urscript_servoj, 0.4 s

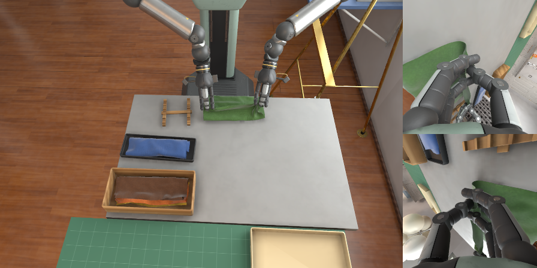R joints 109 19 -121 105 -48 -32 -12, 655 -37 844, 69 13 -72, -72 0 -69, 0, tips 0 -2 143, 23 -5 143, 0 12 150, -23 -8 143. L joints 106 52 -119 118 -39 -31 -40, 634 195 851, 68 -17 -71, 72 -1 70, 0, tips 0 3 143, 23 8 143, 0 -10 150, -23 7 143. Torso joints 605. Base. Camera 1456 16 1870, -54 -6 -84, -5 100 -4
servoj([1.8962, 0.3367, -2.1158, 1.8394, -0.8340, -0.5550, -0.2089]) # right
rq_move(255) # right
set_thumb([0.000, -0.002, 0.143]) # right
set_index([0.023, -0.005, 0.143]) # right
set_middle([0.000, 0.012, 0.150]) # right
set_ring([-0.023, -0.008, 0.143]) # right
servoj([1.8556, 0.9070, -2.0710, 2.0510, -0.6855, -0.5436, -0.6967]) # left
rq_move(255) # left
set_thumb([0.000, 0.003, 0.143]) # left
set_index([0.023, 0.008, 0.143]) # left
set_middle([0.000, -0.010, 0.150]) # left
set_ring([-0.023, 0.007, 0.143]) # left
set_torso([0.605])
set_base([0.000, 0.000, 0.0000])

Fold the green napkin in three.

servoj([1.8934, 0.3151, -2.1449, 1.8821, -0.8394, -0.6267, -0.1542]) # right
set_thumb([0.000, 0.010, 0.136]) # right
set_middle([0.000, -0.005, 0.142]) # right
set_ring([-0.023, -0.007, 0.143]) # right
servoj([1.8276, 0.9135, -2.0902, 2.0999, -0.6596, -0.6430, -0.7032]) # left
set_thumb([0.000, -0.008, 0.137]) # left
set_middle([0.000, 0.008, 0.142]) # left
set_base([0.000, 0.000, 0.0005])
